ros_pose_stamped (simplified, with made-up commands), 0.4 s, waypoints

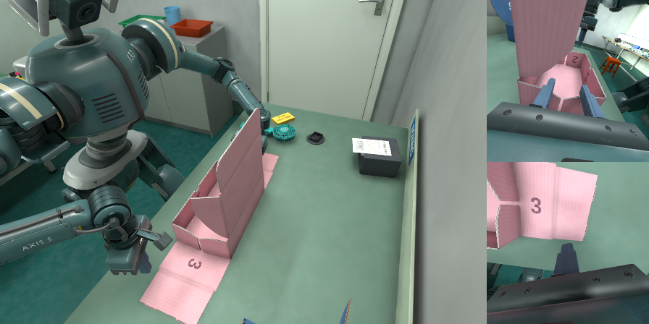R 334 -283 95, 1 0 -100, 39 -92 0, 0. L 375 109 87, 2 -98 -19, -100 -2 2, 48. Base. Camera 700 -461 676, -35 66 -66, 90 42 -6
right_pose: {position: {x: 0.3344, y: -0.2832, z: 0.0946}, orientation: {x: -0.980, y: -0.198, z: -0.004, w: 0.001}}
right_gripper: {position: 0.0000}
left_pose: {position: {x: 0.3752, y: 0.1092, z: 0.0869}, orientation: {x: 0.555, y: -0.536, z: 0.450, w: 0.448}}
left_gripper: {position: 0.0484}
base: {forward: 0.0000, left: 0.0000, turn_left: 0.000}

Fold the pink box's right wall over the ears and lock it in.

right_pose: {position: {x: 0.3838, y: -0.3401, z: 0.0478}, orientation: {x: -0.999, y: -0.031, z: -0.005, w: -0.003}}
left_pose: {position: {x: 0.3774, y: 0.1095, z: 0.0771}, orientation: {x: 0.560, y: -0.541, z: 0.449, w: 0.437}}
left_gripper: {position: 0.0468}
base: {forward: -0.0001, left: 0.0000, turn_left: 0.000}
